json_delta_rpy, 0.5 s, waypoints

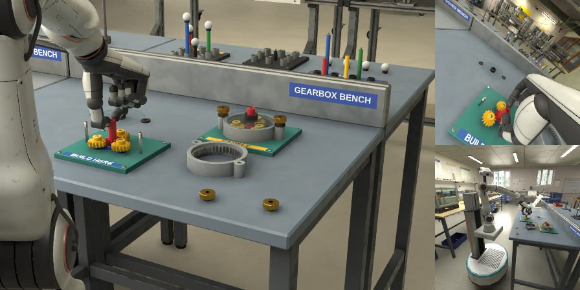R 502 255 64, 6 2 -100, 98 16 6, 7, tips 25 46 154, 25 84 157, 9 64 89, -15 61 79, -31 59 72. Base. Camera -458 -687 536, 76 53 -36, 57 -82 0

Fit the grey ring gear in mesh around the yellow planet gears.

{"arm": {"position": {"x": -0.7, "y": -0.2, "z": 46.1}, "grip": 0.09, "thumb": {"thumb_x": -1.0, "thumb_y": -2.8, "thumb_z": 0.0}, "index": {"index_x": -1.0, "index_y": 5.2, "index_z": -0.9}, "middle": {"middle_x": -0.5, "middle_y": -1.7, "middle_z": 13.7}, "ring": {"ring_x": 0.2, "ring_y": -2.6, "ring_z": 11.5}, "little": {"little_x": 1.6, "little_y": -3.6, "little_z": 9.9}}, "base": {"forward": 0.1, "left": 0.1, "turn_left": 0.0}}
